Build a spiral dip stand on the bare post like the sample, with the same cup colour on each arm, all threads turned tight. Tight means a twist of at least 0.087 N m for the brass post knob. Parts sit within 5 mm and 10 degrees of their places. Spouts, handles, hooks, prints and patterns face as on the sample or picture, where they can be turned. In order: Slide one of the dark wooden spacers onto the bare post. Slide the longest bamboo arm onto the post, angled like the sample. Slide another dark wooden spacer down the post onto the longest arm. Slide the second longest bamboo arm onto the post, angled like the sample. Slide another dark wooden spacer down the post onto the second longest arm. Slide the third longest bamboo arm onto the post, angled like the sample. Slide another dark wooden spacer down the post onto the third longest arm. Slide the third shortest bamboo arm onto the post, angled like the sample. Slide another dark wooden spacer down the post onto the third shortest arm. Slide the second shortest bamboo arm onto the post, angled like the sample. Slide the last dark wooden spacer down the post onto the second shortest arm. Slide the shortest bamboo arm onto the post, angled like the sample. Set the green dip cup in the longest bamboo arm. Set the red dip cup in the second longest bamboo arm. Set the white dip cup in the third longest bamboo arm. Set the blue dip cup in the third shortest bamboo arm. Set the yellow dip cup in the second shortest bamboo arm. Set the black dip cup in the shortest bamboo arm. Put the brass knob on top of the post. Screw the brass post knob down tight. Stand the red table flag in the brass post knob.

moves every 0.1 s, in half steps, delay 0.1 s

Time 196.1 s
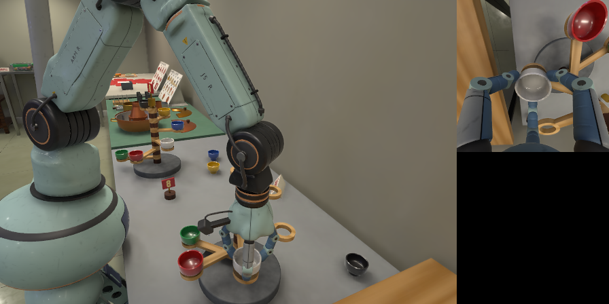C524 R511606354499600502510498599050t500467646i529517646m472516646e462478383

R500512500
R499508501i490491496
hold
R500500500
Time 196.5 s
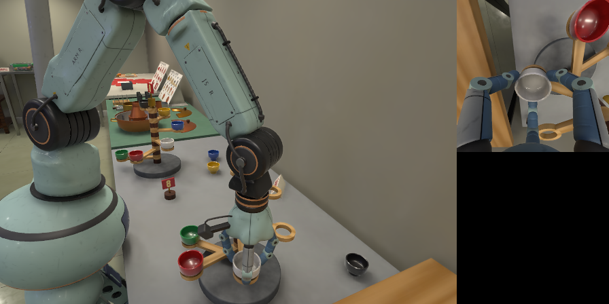C524 R511608354499600502510498599050t500466646i529516646m472516646e463479382

hold
Rt500508498i492494498m507495498
Rt500503499i497498499m502498499
R500500500500502500500t500499500i501501500m499501500
Rt500497500i503502500m497502500
R500498500t500495500i504502500m496502500
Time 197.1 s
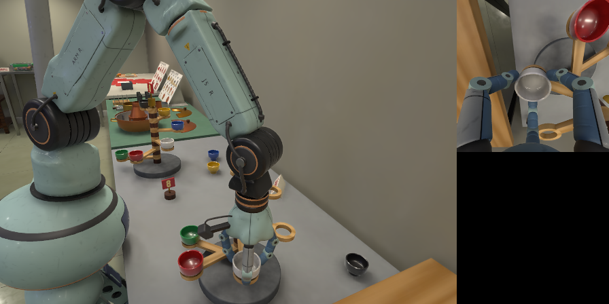C524 R511608354499600502511498599052t500465647i530516646m471516646e463479382

R500484500499498499500t500489500i509505500m490505501
R496466501t500492500i507505500m492505501
R474452505500500497500
R450448511500498494500
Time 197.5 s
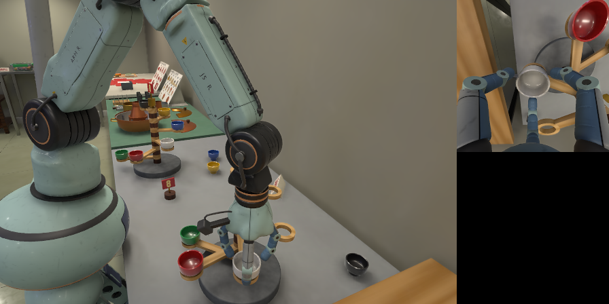C524 R511604354500600501510499599070t500456647i537521646m464521647e461477383

R424460522499490496500m499501500
R407478535497480497500
R409492552494462497500
R419498565492442500500
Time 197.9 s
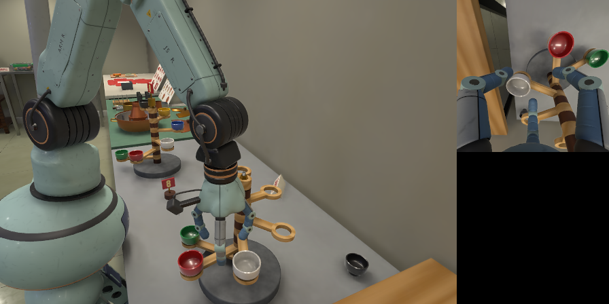C524 R496596359504600500503499600073t500455647i539522646m462522647e447467389

R435502580491432503500
R449504592496432504500
R463508601500440503500
R471510607503450503500
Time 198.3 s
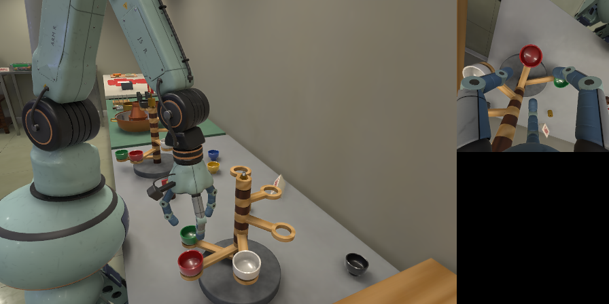C524 R481596375504600497457505590074t500455647i539522646m462522647e436461399

R481512611506460503500
R489512614507468502500
R495514614507474502500
R498514615508478503500
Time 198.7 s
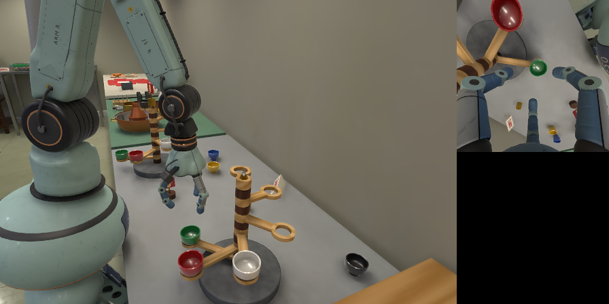C524 R476598399504600500431503572074t500455647i539522646m461522647e433460406

R502514616508480503500
R508514616508482500500
R509514615507484499500
R508514616507484502500
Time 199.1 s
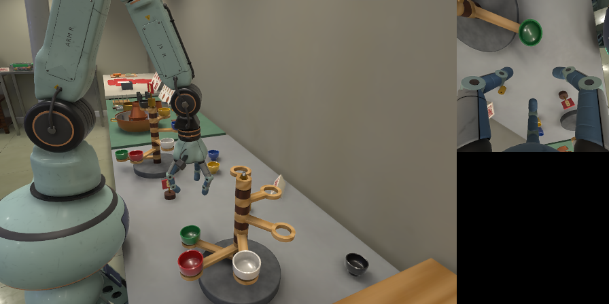C524 R476601423502600504420499560074t500455647i539522646m461522647e437461413

R510514616507486502500
R512514618507488499500
R510514616507490499500
R510514616506492500500
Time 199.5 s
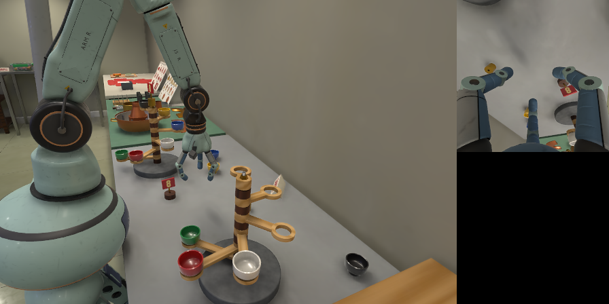C524 R478604447501600508414497550074t500455647i539522646m461522647e442465423

R512514615506494500500
R512514615506496500500
R512516615506496500500
R510516616506498500500
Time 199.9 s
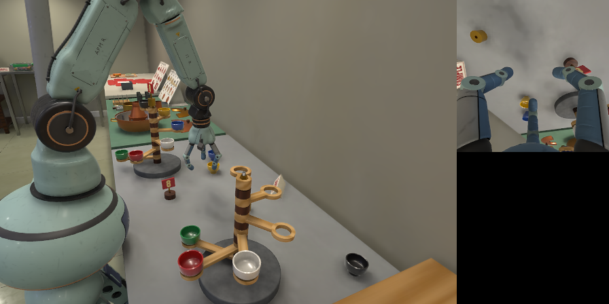C524 R480607472501599510411496545074t500455647i539522646m461522647e446471435

R510516616506500500500
R509514615
R509514615504502502500
R509516615504502502500
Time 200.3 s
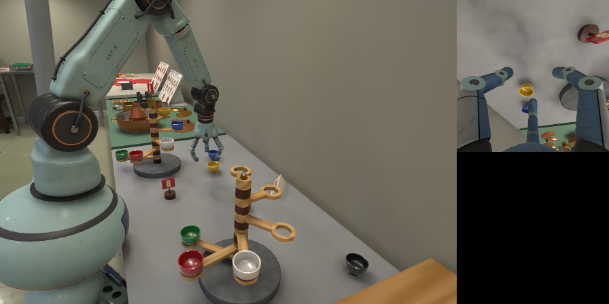C524 R482611496501599513410495543074t500455647i539522646m461522647e449479448

R509518615504504502500
R508516613503506500500
R508516611504506499500
R506518609506508500500
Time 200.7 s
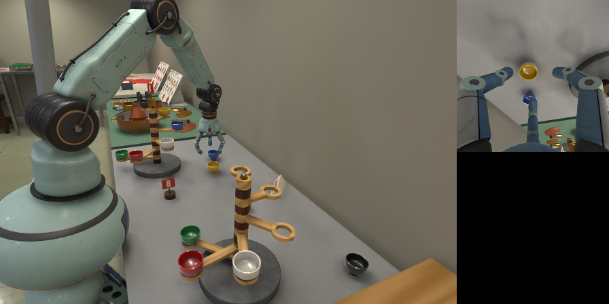C524 R484614521500599514411494545074t500455647i539522646m461522647e450490461

R506520612504510502500
R506520612503510500500
R505524611503512500500
R505528605504512502500
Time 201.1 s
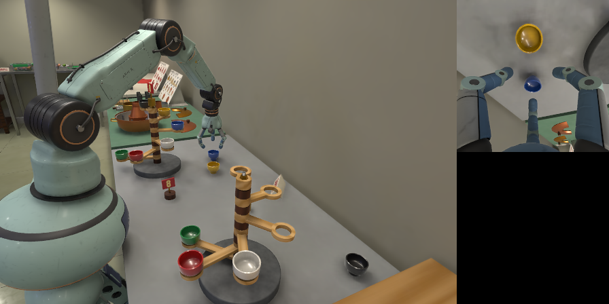C524 R485618545501599515414493551074t500455647i539522646m461522647e450506474

R506534588504512502500
R504538565504510499500
R502534537
R502528514500502500500
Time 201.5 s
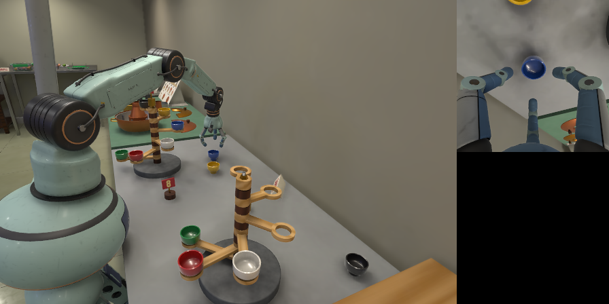C524 R486625564502599517419491558074t500455647i539522646m461522647e449527483

R503514503
hold
R500500500
hold
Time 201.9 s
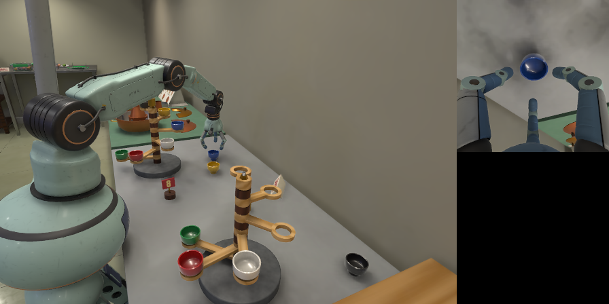C524 R486628566502599517419491558074t500455647i539522646m461522647e449532485

hold
hold
R499510499
R497524497501500499500
R497536497
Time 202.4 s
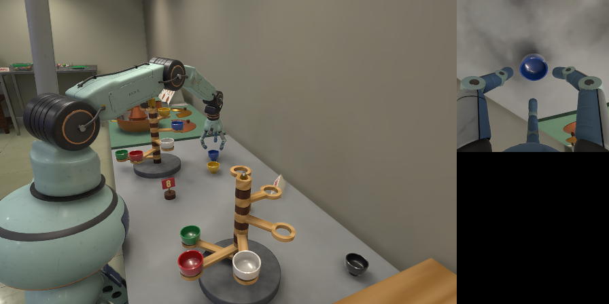C524 R486629566502599517419491558074t500455647i539522646m461522647e449532485

R497540497
R499536499
R499528499
R501520499
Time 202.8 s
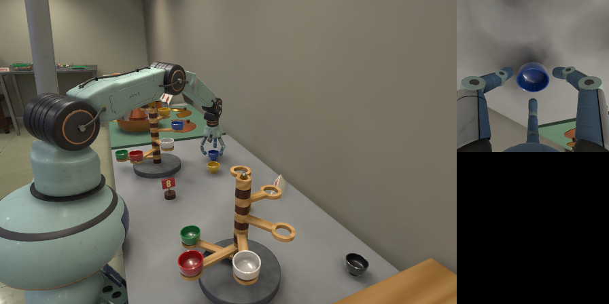C524 R486637566502598517419491558074t500455647i539522646m461522647e450536485

R501514501
R500508500
hold
hold
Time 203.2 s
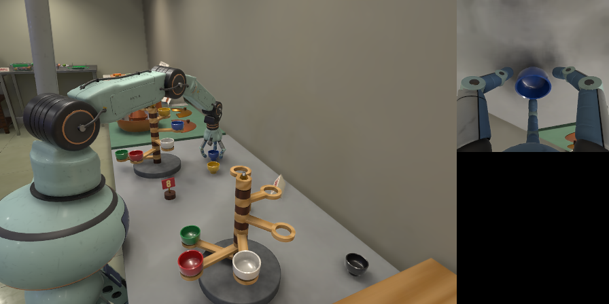C524 R486640565502598517419491558074t500455647i539522646m461522647e450539486

hold
Rt500512500i490494500m510494500
hold
Rt500512500i490494500m510494500
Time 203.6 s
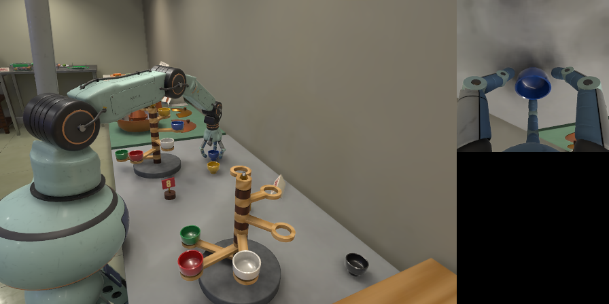C524 R486640565502598517419491558064t500461647i535520646m466520647e450539486

R500498500t500502499i498499499m503498499
R500484500t500505498i494497498m506496498
R503468494t500509497i488493496m511494496
R512448475497506500500t500511497i486492496m513493496
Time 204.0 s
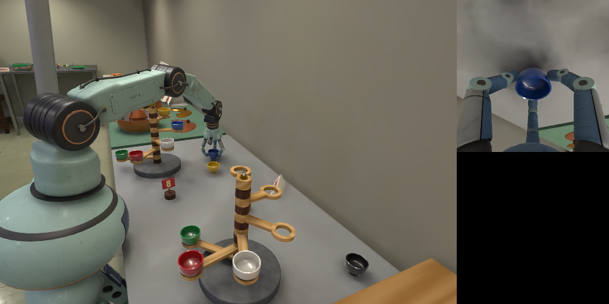C524 R486638565502598517419491558052t500466646i530517646m471517646e450538486

R523436451496514501500
R532436429494520503500
R537446416491524503500m512493496
R540454411491526503500
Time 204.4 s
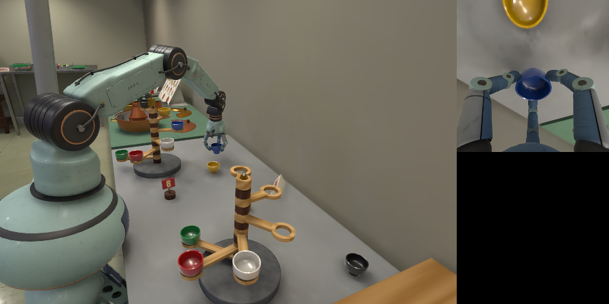C524 R490627556503599515425492565050t500467646i530517646m472516646e452522480

R540460408493526501500
R541462404493528501500
R541464404493528501500
R540466405493528501500
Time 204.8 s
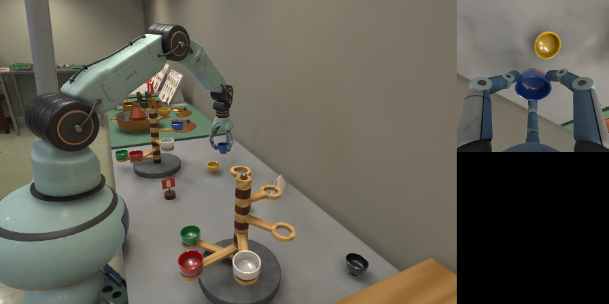C524 R499617533505599509441495581050t500467646i530517646m472516646e456507470

R540466405493530501500
R540468405494530500500
R540468405496532501500
R540468405496532501500
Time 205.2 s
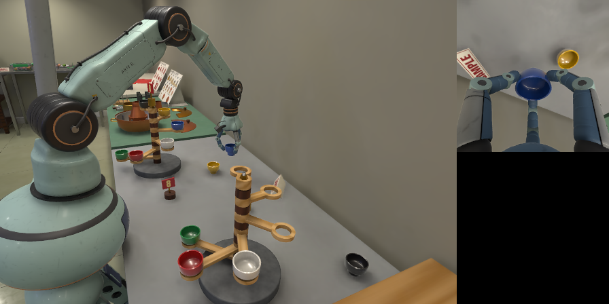C524 R508610512506600505461498592050t500467646i529517646m472516646e458496460

R540468405494532500500
R538468404496532498500
R540468402496534498500
R538470404496534498500
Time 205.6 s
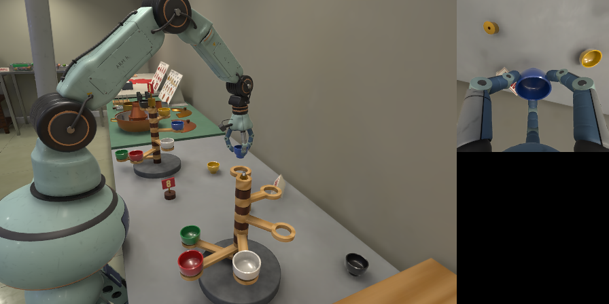C524 R516603491507600501484500599050t500467646i529517646m472516646e460488448

R538470404496534498500
R538468404496536498500
R537468402497538497500
R538470404497536497500i488492496m513494496
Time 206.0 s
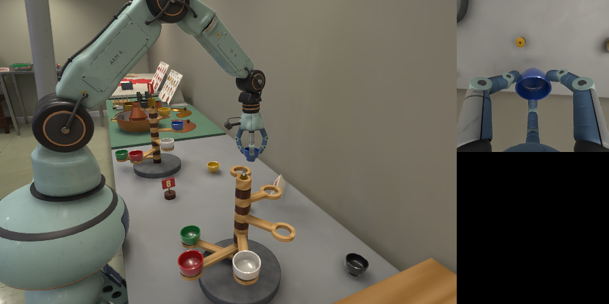C524 R525597470507600497511502599050t500467646i529517646m472516646e461482438

R537472405497536497500
R536472406497536497500
R534472408499536496500
R533472406499538496500
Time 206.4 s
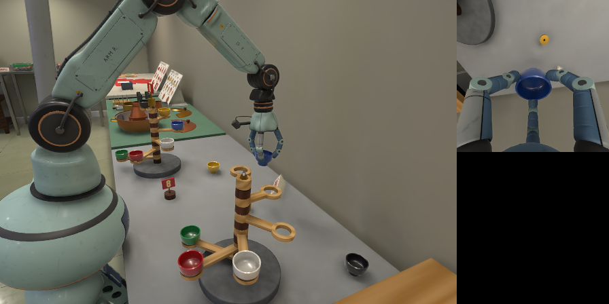C524 R533590450508599494538503593050t500467646i530516646m472517646e462479428

R533472406499538496500
R533474406499536496500
R530476409500536494500
R530476409500536494500
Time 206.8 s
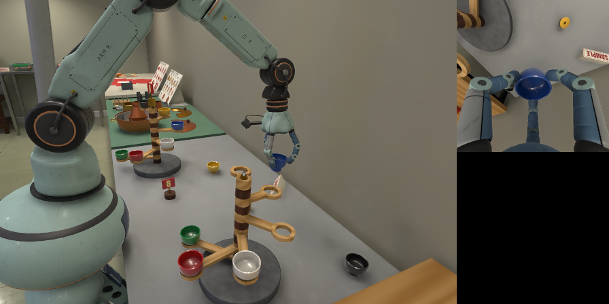C524 R540585429509599491562501578050t500467646i530516646m472517646e462477420

R526478410500536494500
R521482409500536494500
R519486409500536494500
R511490407500536494500
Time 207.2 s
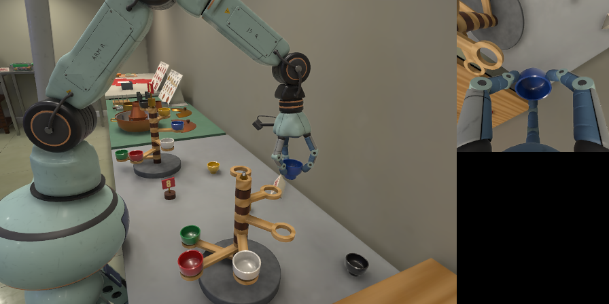C524 R545580409511599490581497559050t500467646i530516646m472517646e463476412

R504496408500536494500i487493495m511493496
R495502406500538494500
R485508408502536496500
R480510417503532497500
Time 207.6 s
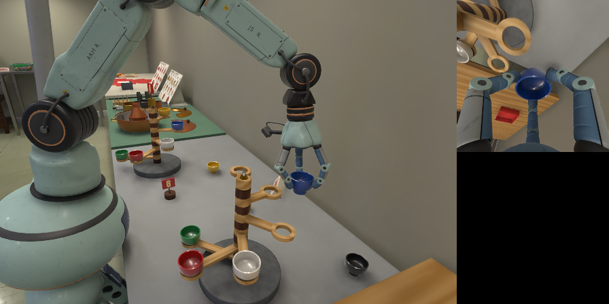C524 R545580389512599487594493534050t500467646i530517646m472516646e463476405

R480510431501526499500
R484508454500518500500
R491504473499512499500
R496502487
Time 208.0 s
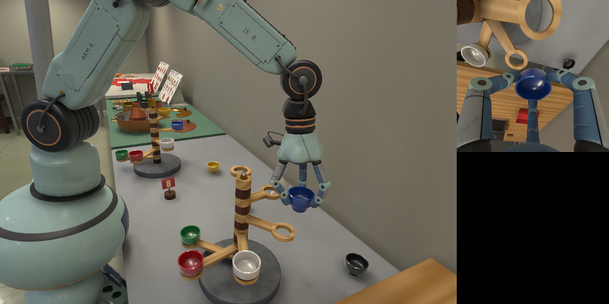C524 R541582376510599487598492517050t500467646i530517646m472516646e462475399

hold
hold
hold
hold
R490506495
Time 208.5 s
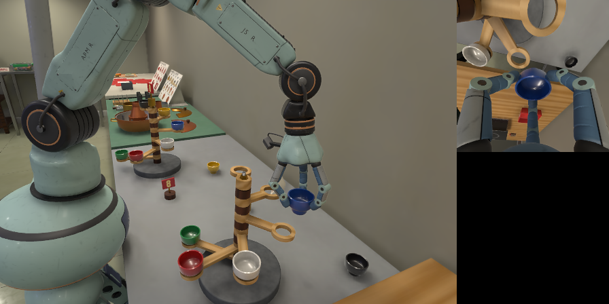C524 R541582375511598486598491516050t500467646i530517646m472516646e462475399

R480514491501500501500
R472520488
R469526485501500501500
R471534486
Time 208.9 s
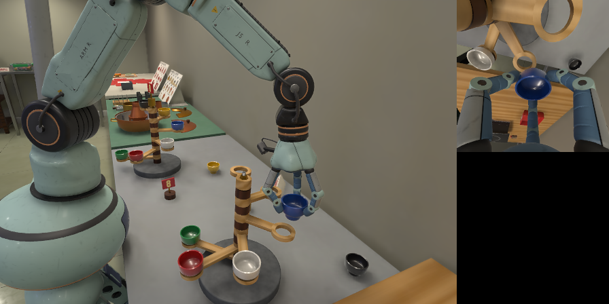C524 R536586373510599487598492516050t500467646i530517646m472516646e461475398

R479536489501500501500
R489532494
R496524498
R499520501
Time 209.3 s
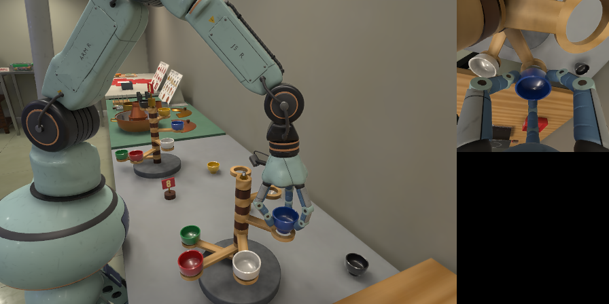C524 R533593371509599488598493516050t500467646i530517646m472516646e462475396

R500518500
R500516500
R500512500
R500506500
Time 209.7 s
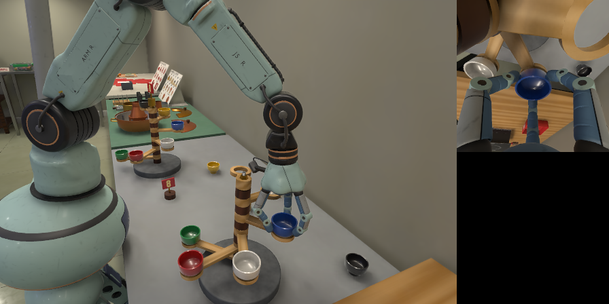C524 R533596372509599488598493516050t500467646i530517646m472516646e464477396

hold
hold
R500500500
hold
hold
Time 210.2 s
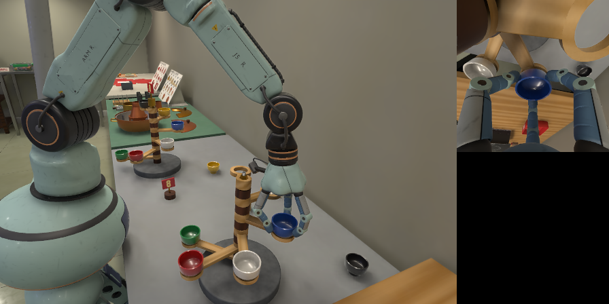C524 R533597372509599488598493516050t500467646i530517645m472516646e464477396

hold
R500500500
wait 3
R500502500t500507498i491494498m509496498
R500504500t500502500i497498500m503499500
Rt500499500i501501500m499501500
R500500500t500496500i503502500m497501500
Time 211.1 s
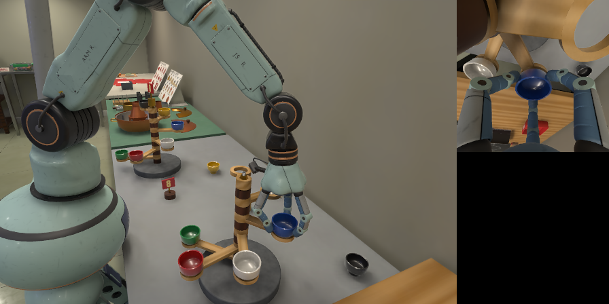C524 R533597372509599488598493516051t500467646i530517646m471517647e464477396

R500486500t500494500i504502500m495502500
R501464501t500489500i510505500m490505499
R505436514500492503500i506504501m492504500
R510418531500484506500m495503500
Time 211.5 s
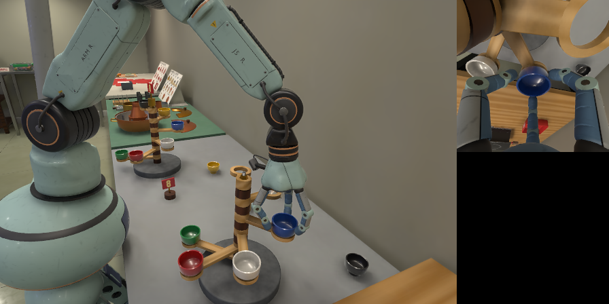C524 R533593372509599488598493516063t500460646i535520646m466520647e463476396

R517426553500474506500
R519450570498466507500
R517474588498464507500
R512488604500466506500
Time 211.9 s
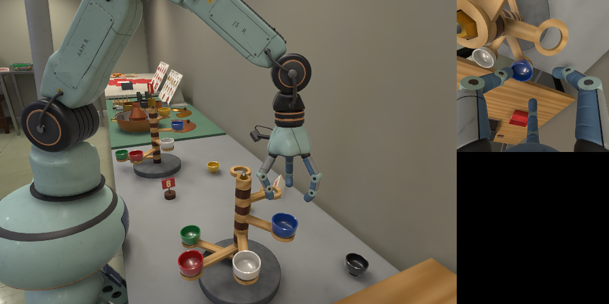C524 R536579382507599489594497534074t500455646i539523647m461522647e458472401

R504500609503472506500
R496508610503478506500
R491514610503484503500
R482520610503488503500
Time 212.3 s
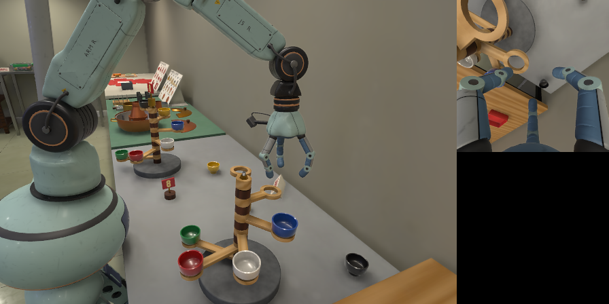C524 R537578405505599490585501553074t500455646i539523647m461522647e458473409

R474526607504494502500
R468530604504498502500
R464532602506500503500
R461532599506502503500
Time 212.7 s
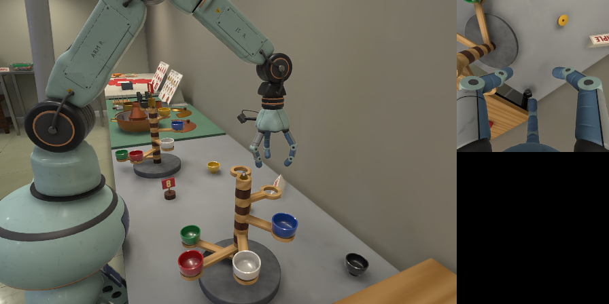C524 R532583428504600492582501558074t500455646i539523647m461522647e458473418

R459534599
R459534599504502502500
R460534598506504500500
R457536598504504502500
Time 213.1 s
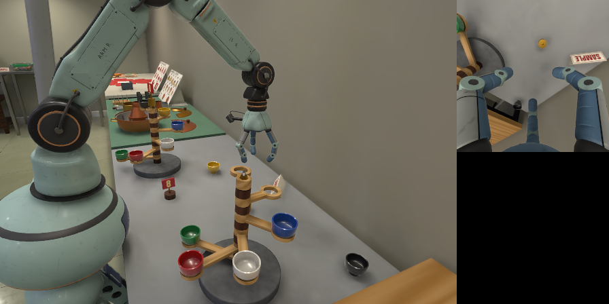C524 R523590450503600494582501557074t500455646i539523647m461522647e458475427

R456534599
R457534598504502502500
R457536598504504502500
R457536598504504502500
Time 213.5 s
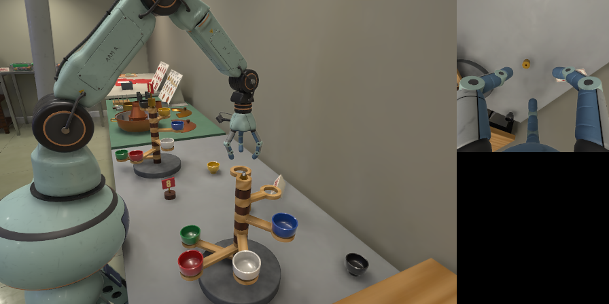C524 R514598471502600496584500555074t500455646i539523647m461522647e457479437

R457534598504504502500
R454536598503506503500
R456536596501506501500
R456536596503506500500
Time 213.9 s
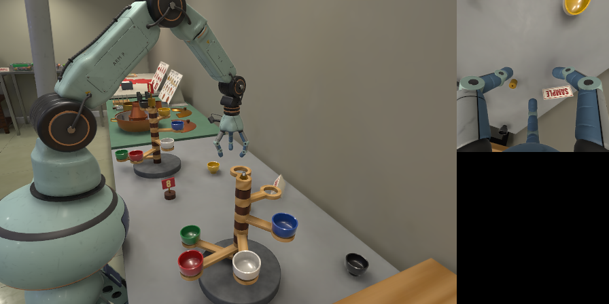C524 R504606492501600498586500551074t500455646i539523647m461522647e457486449

R456538596504508502500
R454540595504508502500
R456542593503508500500
R459546588503510500500
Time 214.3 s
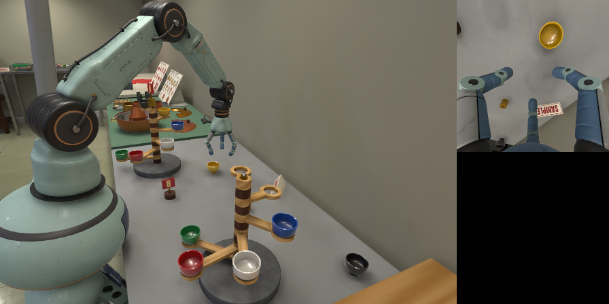C524 R495614513500600499589500547074t500455646i539523647m461522647e455495462

R468550571503508500500
R476550550503506500500
R486540526
R497530508
